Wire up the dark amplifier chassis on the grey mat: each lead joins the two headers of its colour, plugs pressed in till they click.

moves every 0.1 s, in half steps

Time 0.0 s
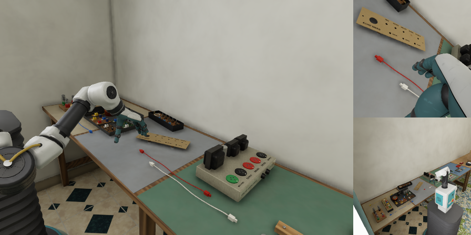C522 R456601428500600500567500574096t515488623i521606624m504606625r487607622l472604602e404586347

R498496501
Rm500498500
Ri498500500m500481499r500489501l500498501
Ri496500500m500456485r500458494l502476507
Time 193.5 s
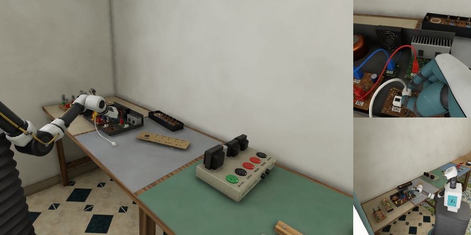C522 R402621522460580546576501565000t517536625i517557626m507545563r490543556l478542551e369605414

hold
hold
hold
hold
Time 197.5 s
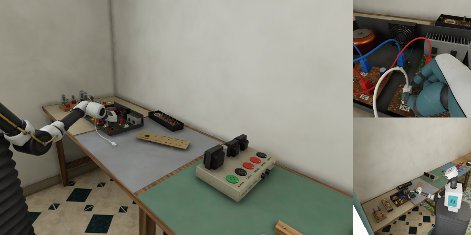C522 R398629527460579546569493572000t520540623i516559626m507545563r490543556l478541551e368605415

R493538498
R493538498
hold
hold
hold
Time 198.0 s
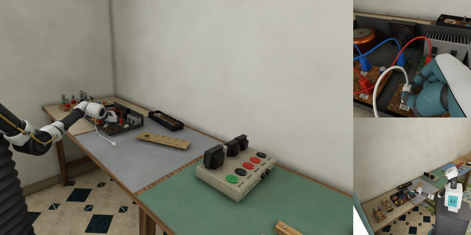C522 R398629527460579546569493572000t521541623i516560626m507545563r490543556l478541551e368605415

R492526496t500519492i504477491
R492514496t499500500i500499500
R492508494t500498500i500502500
R492500494t500495500i500503499
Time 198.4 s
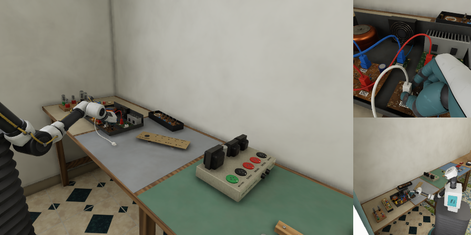C522 R398630526460580544569495572000t521539623i516563627m507545563r490543556l478541551e367605415

Rt498492501i500504499m500500502r500499502l500499501
R495488497t496491501m500500504r500498505l501498505
R497482499497500503500t495494501i499501499m500499504r500499504l501499504
R499474503495500506500t496497501i499499500m500499507r500497504
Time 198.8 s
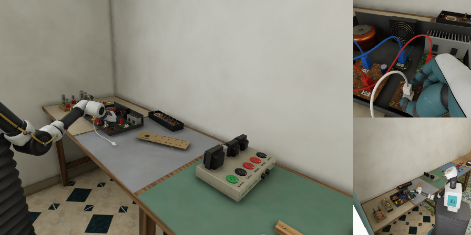C522 R397628526459580543569497572010t517531624i515566625m507544567r490542560l478540555e367605415

R499468504494500508500i500498500m500500504r500498504l500500504
R497470505492500507500t499499500m499501504
R496478501m499500502l500499504
Rm500500502r500500502
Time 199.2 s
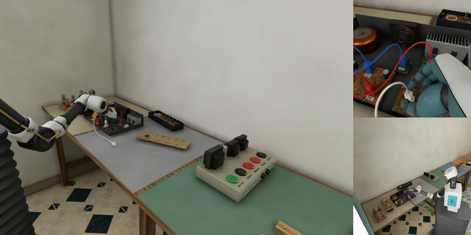C522 R397624527456580540569503572010t515530624i515565626m506544572r490540564l478539559e369603418

Rm500500502
Rm500500502
Rr500501501
hold
Rm500500501
R498500501
R498500501501500502500
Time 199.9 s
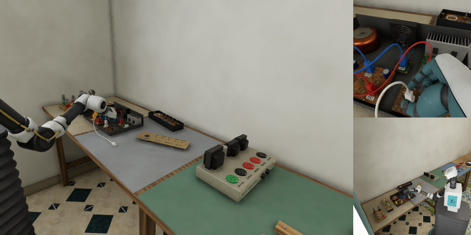C522 R397624527456580540569503572010t515529624i515565626m506544574r490540566l478539560e368603418

R498498501
hold
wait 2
Rt499504501i500494500
hold
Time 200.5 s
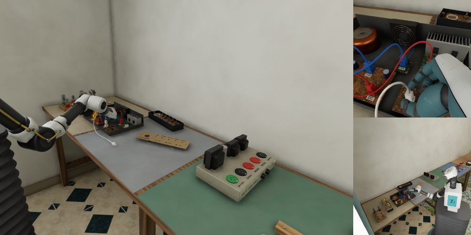C522 R397624527455580540569503572009t515530624i515563626m506544574r490540566l478539560e369603418

Rt500504500i501494500
Rt500506500i500499500
Rt500506500
Rt500505500
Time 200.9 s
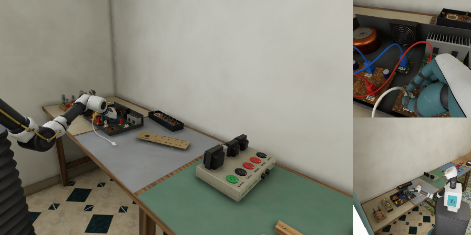C522 R397624527455580540569503572000t515536625i516559626m506544574r490540566l478539560e369602418

Rt500504500
Rt501505498i501494498m500500499
Rt501507497i502491497m500500497r500500497l501501497
hold
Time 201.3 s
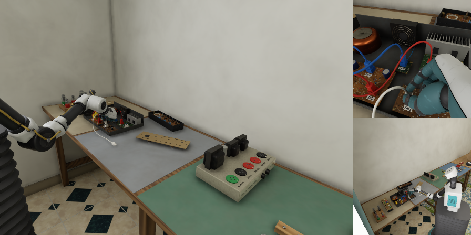C522 R397624527455580540569503572000t515539624i516557625m506544573r490540565l478539559e369603418

R498496501501500497500t500506498i501493498m500500497r500500497
R501494502505500496500m500500497r500500497l500500498
R501496502m500500497r500500497l500500498
R500500500504500499500m500500497r500500497l500500498
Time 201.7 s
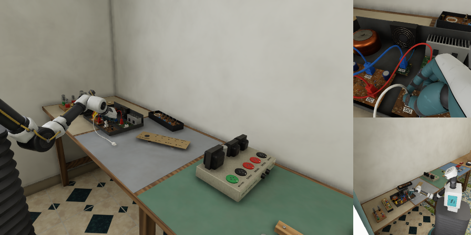C522 R398624527456580541569501572000t515539624i517555625m506544570r490540561l479540556e369603418

R500506500m500500497r500501498l500501498
R497512499m500500497r500501498l500501498
R497518499t501508497i501494498m500500497
R497522497t501509497i501492498m500500497r499501498l500501498
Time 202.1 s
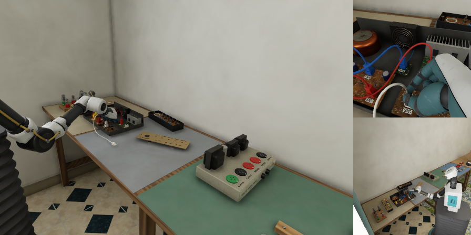C522 R398625528456579543569499572000t516539624i517555625m506544566r490541559l478541553e369603418

R497524497t501511497i501491497
R497528497t500513496i501490496m500501498r500501498
R497526499t501514495i502489496l500500499
R497530497t501515495r500501499
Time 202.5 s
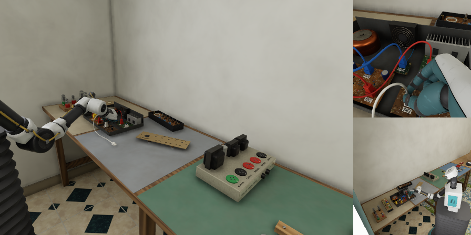C522 R398626528456579544569499572000t516539624i517554625m506545563r490542557l478542552e369603417

R495532497
R495536497i501488495
R495538497
hold
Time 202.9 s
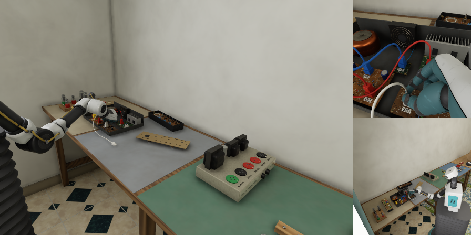C522 R398626527456578544569498572000t516539624i518554625m506545563r490543556l478542551e369603417

hold
hold
R492526496t500512495i501491496
R492514496t499502498i499501499m500500502r500500503l501499503
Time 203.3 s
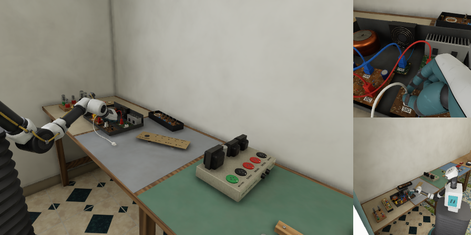C522 R398626527456579544569498572000t516539624i517554625m506545563r490543556l478541551e369603417

R492506496t499490500i498511501m500499506r500497505l501498507
R492500496t499485501i498515501m500499506r500498505l500499505
R494498495t499483501i498516501m500499505r500499503l500499503
R497492497t499491500i498511500m500500502r500500502l500500502
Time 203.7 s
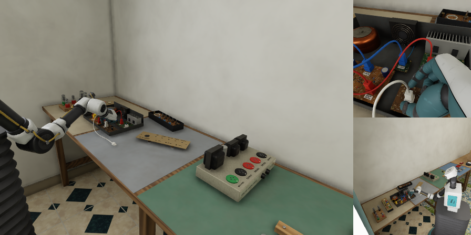C522 R398627527456579542569500572017t515524624i515569625m506544570r490541562l478540557e368604417

R500480494t500498500i499503500m500500502r500500502
R503468491i500499500m500500502r500500502
R510450486m500500502r500500502l501500501
R515434482i500498500m500500502r500500502
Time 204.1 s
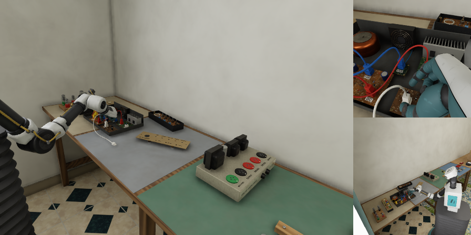C522 R399620525456579542569500572018t515524624i515570625m507544572r490540564l479540559e369604416

R521420479m500500502r500500502
R522414478
R521418479m500500502
R517428482
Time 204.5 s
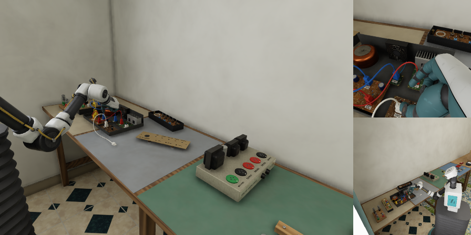C522 R404605521456579542569500572018t515524624i515570625m507544574r490540566l479540559e375602417

R508454487
hold
hold
hold
R507500477493500492500
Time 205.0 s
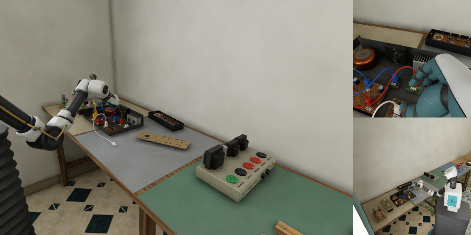C522 R405601520456579542569500572018t515524624i515570625m507544575r490540566l479540559e377601418

R520504452484500484500
R534510422475502474500
R543512404469502468500
R544516394463504463500
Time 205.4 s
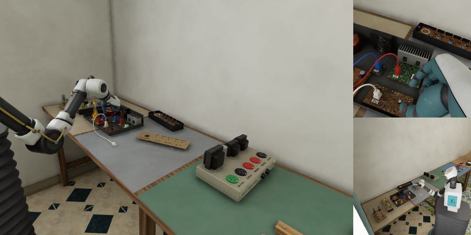C522 R410603510467588533570500572018t515524624i515570625m507544575r490540566l479540559e380603413

R545516391463504462500
R545518391461502464500
R548518392461502464500
R547518397462502466500
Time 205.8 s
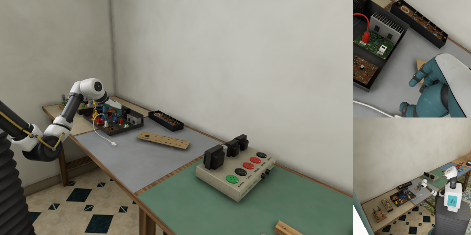C522 R422608485493600507571499570018t515524624i515570625m507544575r490540566l479540559e382606405

R542518403464504467500
R536514415467502470500
R528510430474502477500
R516506457485500486500
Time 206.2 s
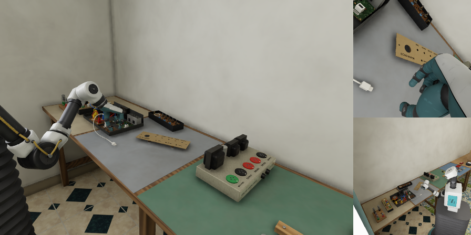C522 R430611469512599488572500569018t515524624i515570625m507544575r490540566l479540559e383608397

R507502481494500494500
hold
hold
R496496501
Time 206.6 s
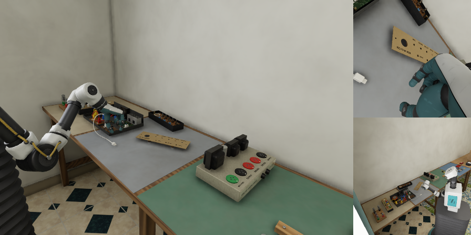C522 R432612465516597484572500569018t515524624i515570625m507544575r490540566l479540559e384609395

hold
hold
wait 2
B503503500
B511510500
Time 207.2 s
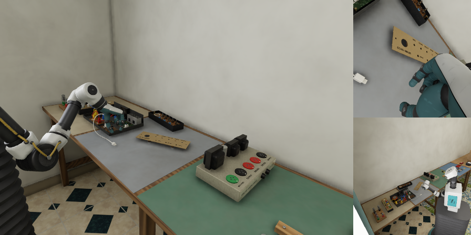C522 R432612466516597484572500569018t515524624i515570625m507544575r490540566l479540559e383609396

R494496502 B522521499
R492496509 B532531499
B540538499
B542540499
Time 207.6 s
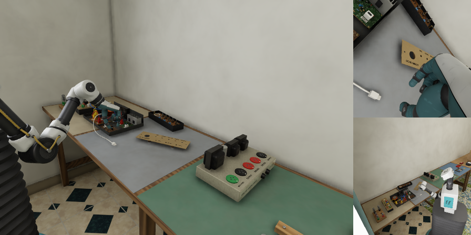C522 R423611480516597484573499569018t515524624i515570625m507544575r490540566l479540559e374609411

B541539498
B535533498
B525524499
B513512500
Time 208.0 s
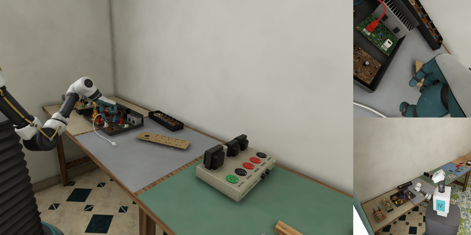C522 R414611499516597483573500568018t515524624i515570625m507544575r490540566l479540559e366609427

hold
hold
hold
hold
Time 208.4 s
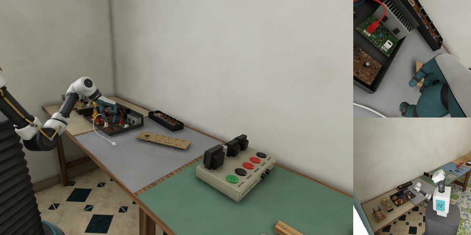C522 R415611497516597484573500568018t515524624i515570625m507544575r490540566l479540559e366609428

hold
hold
hold
hold
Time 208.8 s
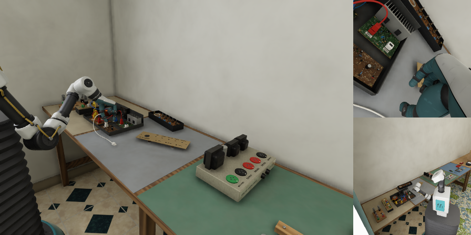C522 R414611499516597484573500569018t515524624i515570625m507544575r490540566l479540559e365609429

hold
hold
R499498496499500498500
R505502477491500492500
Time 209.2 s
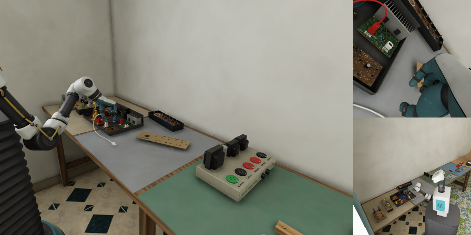C522 R414611498516597484573500568018t515524624i515570625m507544575r490540566l479540559e365609429

R516508453482502485500
R528518424473502475500
R532528410468504472500
R525540427474502479500
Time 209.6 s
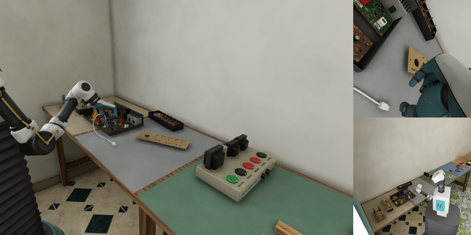C522 R419614488527592472573500568018t515524624i515570625m507544575r490540566l479540559e366610420

R513542460486502488500
R502530487
hold
hold
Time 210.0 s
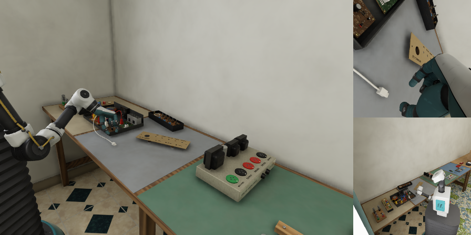C522 R422621480533587463574500567018t515524624i515570625m507544575r490540566l479540559e364612414

hold
hold
R496510501491496492500t500502500i500498500
R495524504482492483500t501507499i501494499m500500498r500500499l500500499
R491542505470490472500t500502500i500498500m499500500r500499500l500499500
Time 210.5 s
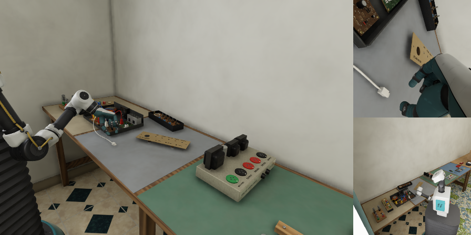C522 R422623480538583459573500569015t515526624i515568625m507544574r490540566l479540559e361613415

R491550505466488465500t500507499i501494499m500500499r500500499l500500499
R493556504468486466500t500501500i500499500m500500501r500500501l500500501
R496554501475488474500t500507498i500493498m500500498r500501499l500500499
R501546496484492484500t499497501i499502501m500500501r500500501l500500501
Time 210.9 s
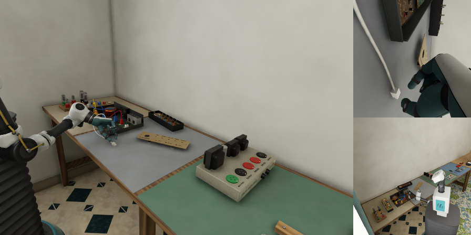C522 R421633481558563448567500574007t515531624i516563624m506544574r490540565l478539559e350615416

R503532495
R501516496t500495501
hold
hold
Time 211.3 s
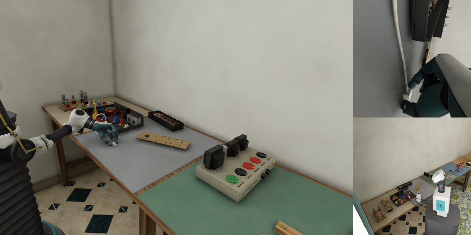C522 R422638480560559447566500575012t515528624i515566626m506544574r490540566l478539560e349615414

hold
hold
Rt500505500i501494500
hold
Rt500505500i501494500
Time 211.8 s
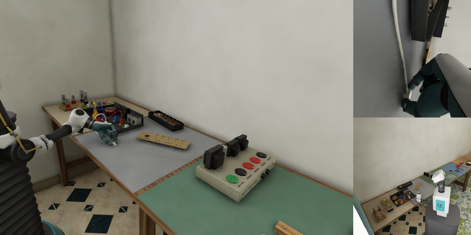C522 R422638480560560447566500575007t515531624i516562626m506544574r490540566l478539560e349615414

Rt500504500i501494500
Rt500504500i500494500
Rt500504500i501493500
Rt500504499i500495498m500500499
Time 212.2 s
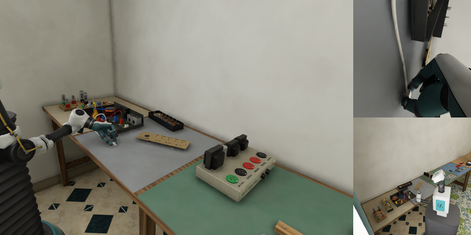C522 R422638480560560447566500575003t515533625i516558627m506544574r490540566l478539560e349615414

Rt501508497i502491496m500500497r500500497l501500498
Rt501507498i501494497
Rt500510498i501491498m500500497r500500497l501500497
Ri501491498m500500497r500500497
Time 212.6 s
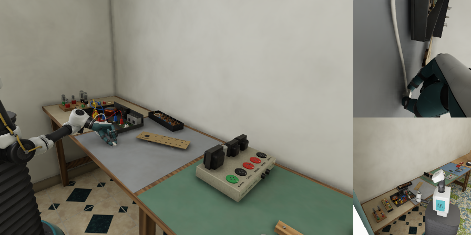C522 R422638480560560447566500575002t515534625i516558626m507544571r490540563l479539557e349615414

Rm500500497r500500497l500500498
Rt502508498m500500497r500500497l500500498
hold
Rm500500497r500501498l500501498
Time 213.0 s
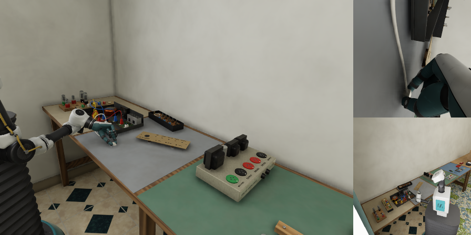C522 R422638480560560447566500575002t515534625i516558627m507544568r490540560l479539555e349615414

hold
hold
R500498500t501509497r499501499l500501499
hold
hold
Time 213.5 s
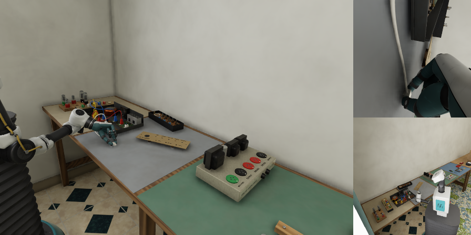C522 R422638480560560447566500575002t515534625i516557626m507544566r490541558l478541553e349615414

R500498500
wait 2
R498472501
R499448503503504501500t501511497i501490496m500501499r500501499
R502434514511514509500t501509498i501491497l500500499
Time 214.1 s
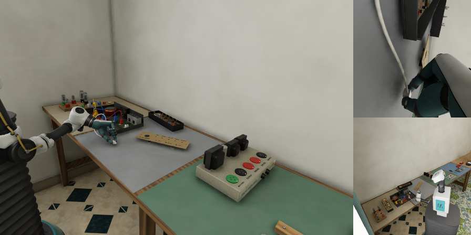C522 R422633480560560447566500575002t515534625i516557626m507544566r490542558l478541553e350615415

R503440524518526517500
R505452534526536521500t501510497
R503466537528540523500t501509497l501500500
R505476536530540522500
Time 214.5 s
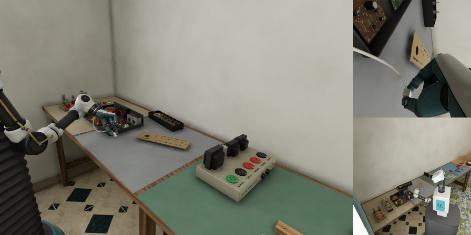C522 R423625486540575447581499559002t515534625i516558626m507545565r490542557l478541552e355612428

R505476536531540519500
R505476534533540517500
R502476533534538514500
R502478533535538512500
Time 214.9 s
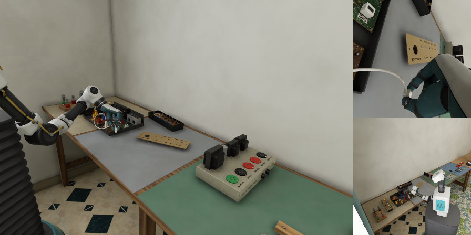C522 R423622493516589457593500536002t515534624i516558626m507545565r490542557l479541552e361607438

R502478533537540509500
R503478530537540505500
R501478531537540503500
R501480529537538503500
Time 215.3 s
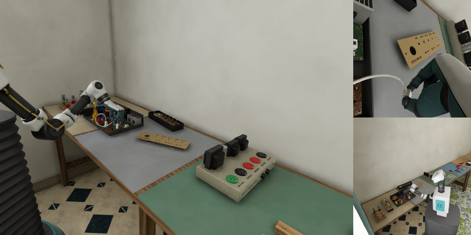C522 R423619501503598478600499509002t515534624i516558626m507545565r490542557l479541552e365604443

R499480530538538500500
R499480530537538497500
R498480532538540494500
R497480530536540493500
